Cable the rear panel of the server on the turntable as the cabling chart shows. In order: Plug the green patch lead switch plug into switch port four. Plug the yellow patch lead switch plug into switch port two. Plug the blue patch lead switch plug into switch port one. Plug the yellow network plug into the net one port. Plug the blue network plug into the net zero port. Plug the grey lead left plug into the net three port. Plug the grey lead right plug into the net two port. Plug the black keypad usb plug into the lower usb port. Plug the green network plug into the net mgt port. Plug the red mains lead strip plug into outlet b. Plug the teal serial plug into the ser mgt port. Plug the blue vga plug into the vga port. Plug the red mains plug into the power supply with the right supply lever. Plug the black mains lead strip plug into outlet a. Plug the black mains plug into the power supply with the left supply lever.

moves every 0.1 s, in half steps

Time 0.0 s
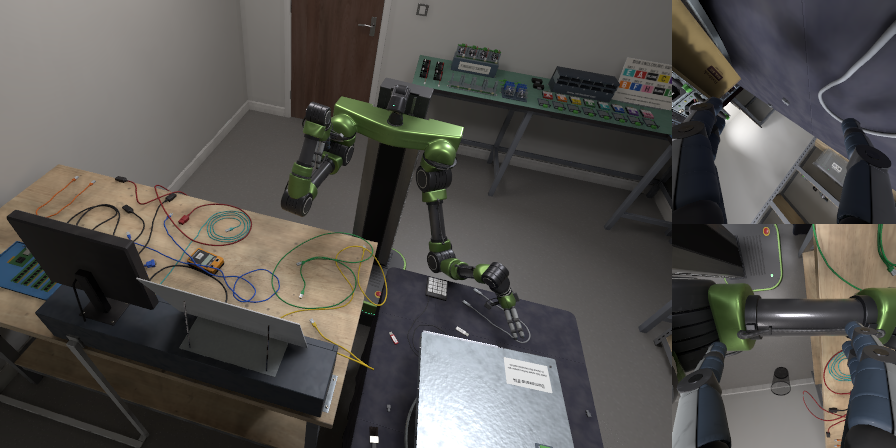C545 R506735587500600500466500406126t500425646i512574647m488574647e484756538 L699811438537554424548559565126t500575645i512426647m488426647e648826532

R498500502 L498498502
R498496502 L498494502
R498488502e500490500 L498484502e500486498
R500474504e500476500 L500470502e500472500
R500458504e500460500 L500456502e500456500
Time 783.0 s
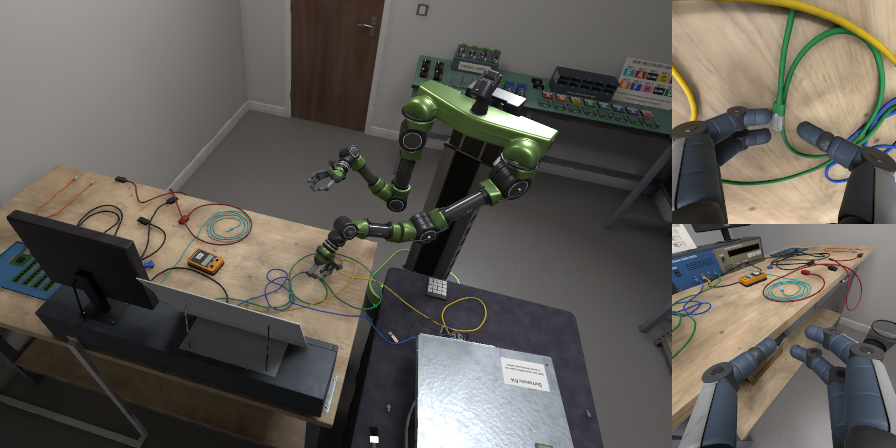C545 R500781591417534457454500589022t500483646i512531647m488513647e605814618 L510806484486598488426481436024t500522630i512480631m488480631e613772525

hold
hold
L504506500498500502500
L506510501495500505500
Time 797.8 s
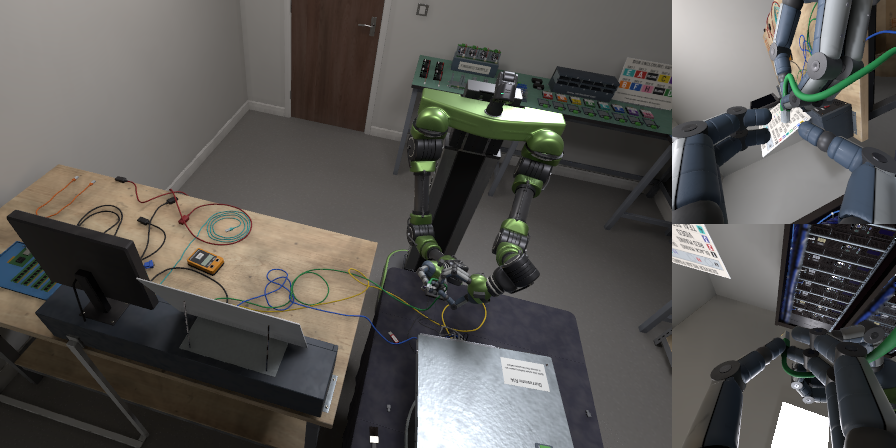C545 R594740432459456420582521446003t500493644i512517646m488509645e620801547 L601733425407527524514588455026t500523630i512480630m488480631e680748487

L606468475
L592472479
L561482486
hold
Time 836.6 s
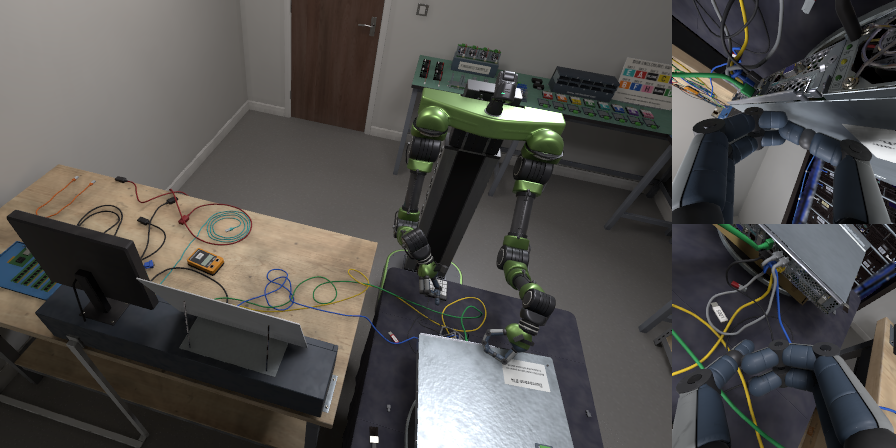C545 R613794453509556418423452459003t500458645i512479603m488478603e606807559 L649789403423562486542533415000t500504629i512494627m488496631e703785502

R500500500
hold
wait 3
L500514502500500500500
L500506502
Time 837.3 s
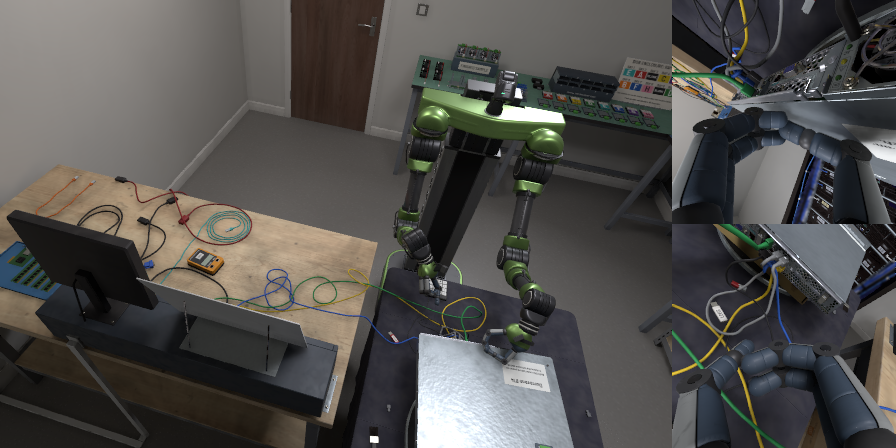C545 R613794453509556418423452459003t500458645i512479603m488478603e606807559 L649789403423562486542533415000t500504629i512494627m488496631e703785502

L500496502
L498478502
L498444502
L498412502
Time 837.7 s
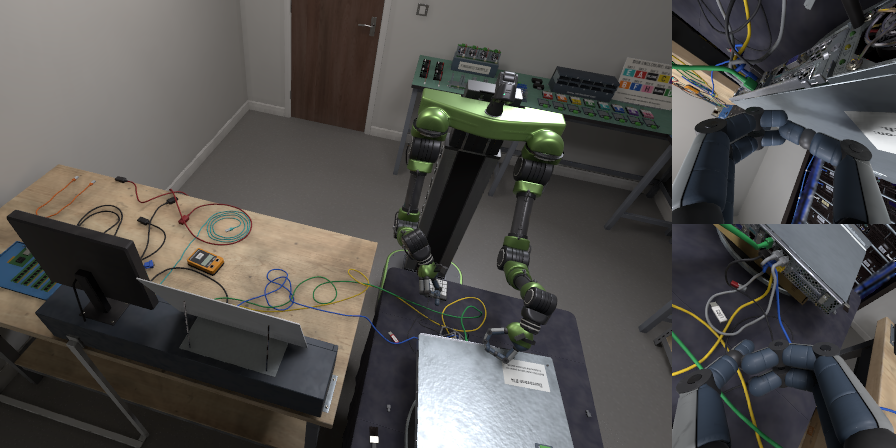C545 R613794452508556418423452459003t500458645i512479603m488478603e606807559 L649785403423562486542533416000t500504629i512495630m488496631e703784501

L500418504
hold
hold
hold
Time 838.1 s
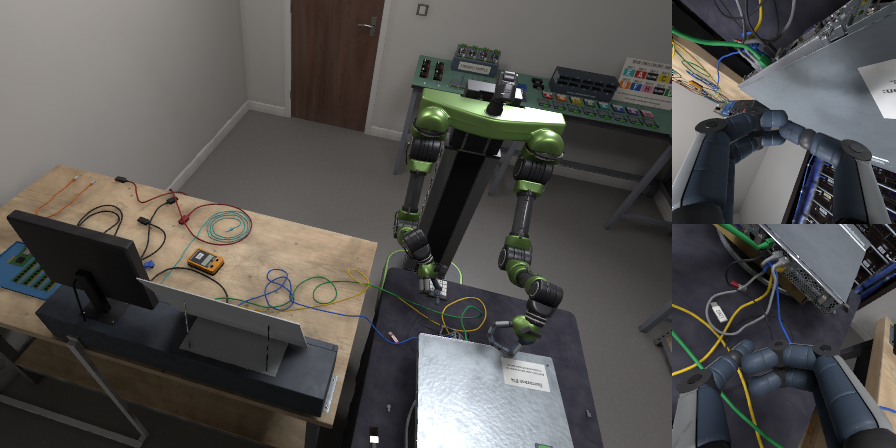C545 R613794453509556418423452459003t500458645i512479603m488478603e606807559 L649777403423562486542533415000t500504629i512495630m488496631e702780498

hold
hold
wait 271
Lt500502503i500498503m500498502
Lt500517513i500484513m500485511
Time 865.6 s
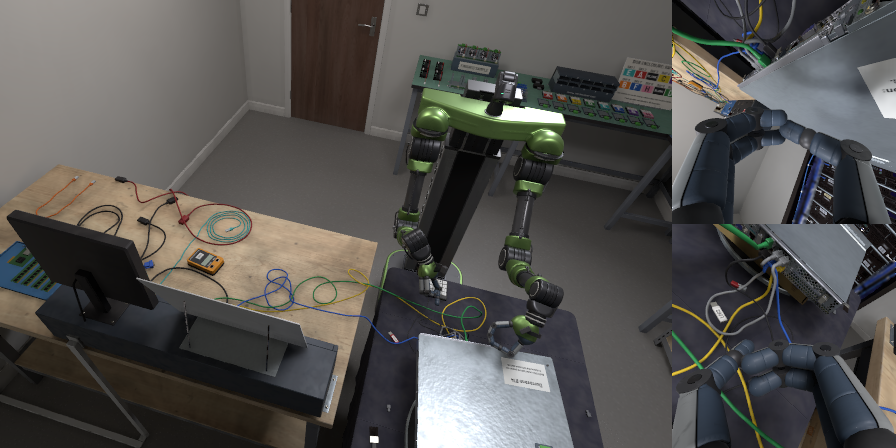C545 R613794453508556418423452459003t500458645i512479603m488478603e606807559 L649777403423562486542533415000t500506631i512493632m488494632e702780498

Lt500541520i500462519m500458519
Lt500560514i500448515m500450516
Lt500553503i500451504m500454505
Li500468497m500471497
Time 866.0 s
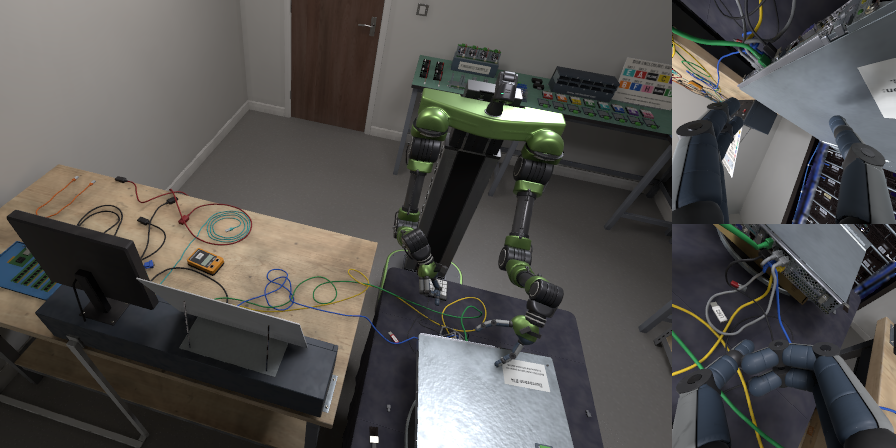C545 R613794453508556418423452459003t500458645i512479603m488478603e606807559 L649777403423562486542533415111t500567648i512438650m488440650e702780498

Li500483496m500483496
Lm500489497
hold
R495496505498502498500 L483494508497504494500t500493500i500508500m500508500
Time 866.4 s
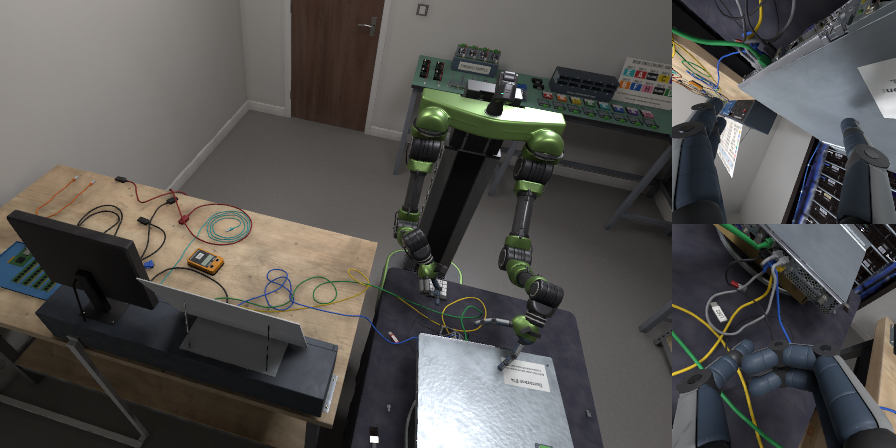C545 R613794453508556418423452459003t500458645i512479603m488478603e606807559 L649777403423562486542533415126t500574646i512427647m488427647e702780498

R485492512494504497500 L454490520492510487500t500489500i500512500m500512500
R472488522489506491500 L416488535489518477500t500490499i500511499m500511499
R462484531484510486500 L383488549486524467500t500490499i500510499m500510499
R453482540481514480500 L362488559485528462500t500490500i500511500m500511500
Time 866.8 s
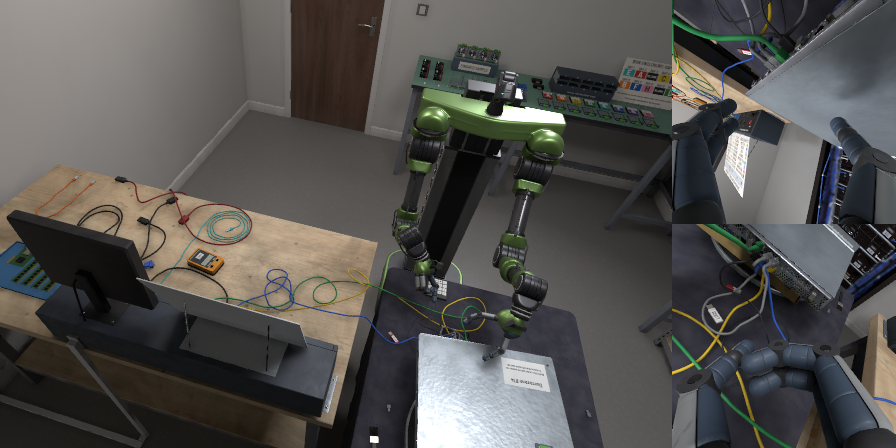C545 R609792455508551414419453465003t500458645i512479603m488478603e606809563 L636776408430571490537523410100t500560646i512443646m488443646e696778498

R446478549481518476500 L351490567487528457500t500488500i500512500m500512500
R441476558482520472500 L350494573490524455500t500489500i500512500m500512500
R437474564482522470500 L350496577492520455500t500489500i500512500m500512500
R434474571484526466500 L355498582495516456500t500489500i500512500m500512500
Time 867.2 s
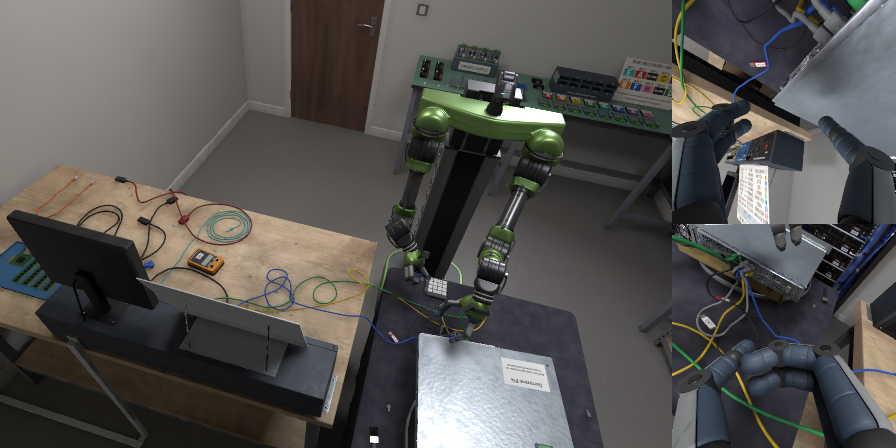C545 R599789464505542409410464478003t500458645i512479603m488478603e605812573 L613775419448585494529511405071t500546646i512457647m488458647e679772501

R433472577487530463500 L358498588495514460500t500489500i500512500m500512500
R430470585491532461500 L360496594496512464500t500488500i500512500m500511500
R427468592495534460500 L365498597494512468500t500489500i500505500m500505500
R423468596499538460500 L369498599495512474500t500495500i500505500m500504500
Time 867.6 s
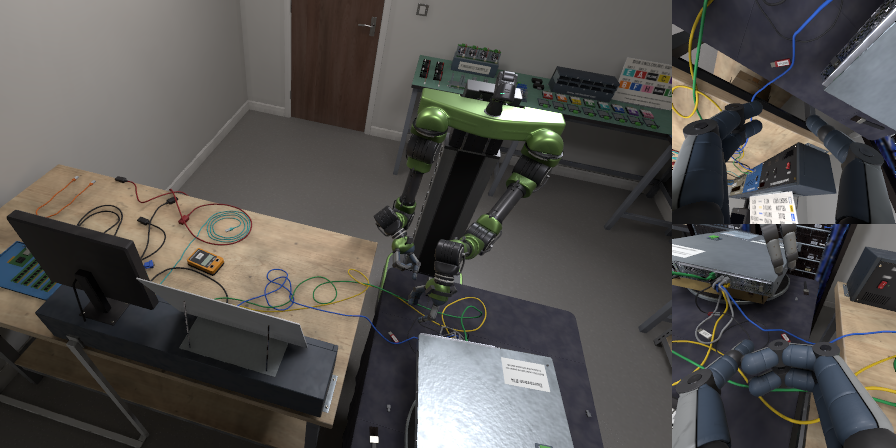C545 R589785475499537407402481493003t500458645i512479603m488478603e607814585 L593775431463593495524504403048t500534646i512468647m488468647e662763507

R421468598507542461500 L375500596494514485500i500502500
R434474585510536469500 L399500581495512493500t500492498i500508499m500508499
R457482558508524481500 L434502554498508496500t500495499i500503500m500503500
R478492531 L467500530t500499500i500499500m500499500
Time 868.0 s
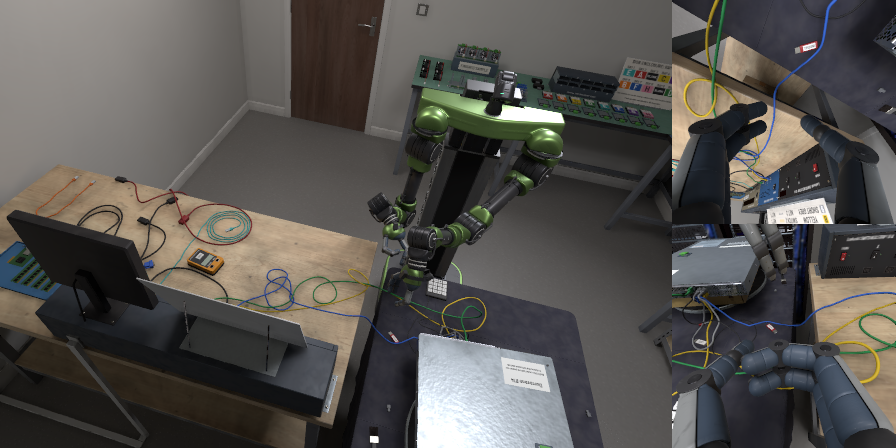C545 R577781489488542410401499513003t500458645i512479603m488478603e609814590 L576776444470595495518500402037t500527645i512473646m488473646e652757514

L488500514500502500500i500497500m500498500
R499498506 Li500498500m500498500
Lt500502500
Lt500501500
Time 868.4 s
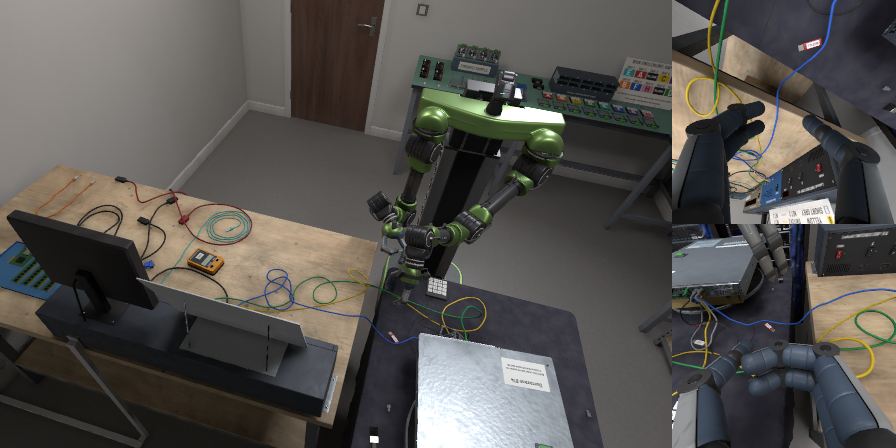C545 R576781490487543410401500514003t500458645i512479603m488478603e609814591 L574776445470595495517500401041t500530645i512471646m488471646e651756515

R502498502500500500500
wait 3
R504498501 L506498499
hold
hold
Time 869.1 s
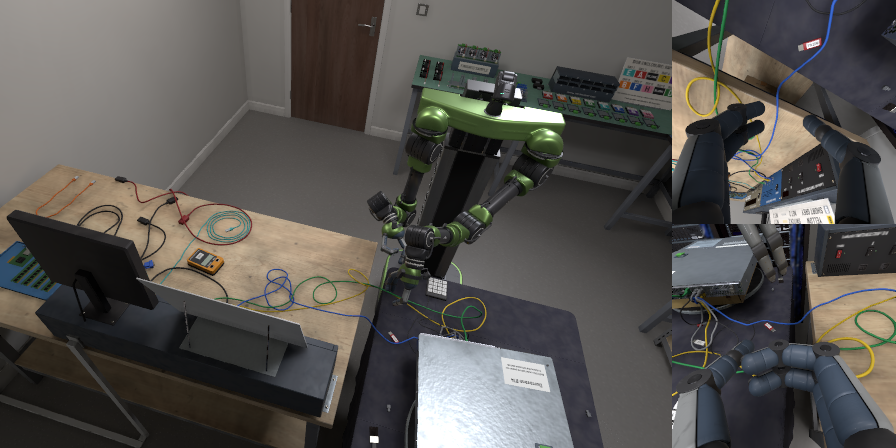C545 R576781490487543410401500514003t500458645i512479603m488478603e609814591 L574776445470595495517500401042t500530645i512471646m488471646e651756515

hold
hold
hold
B500498500
B500494499
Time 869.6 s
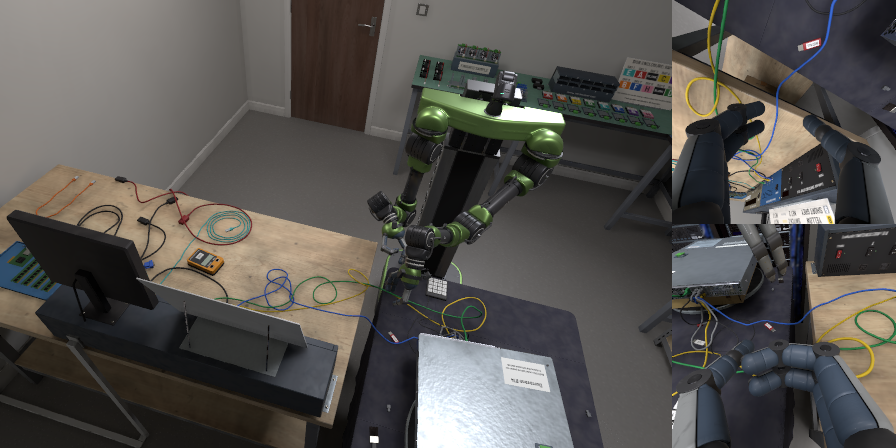C545 R576781490487543410401500514003t500458645i512479603m488478603e609814591 L574776445470595495517500401042t500530645i512471646m488471646e651756515

B501490498
B501486497
B501482496
B501478495
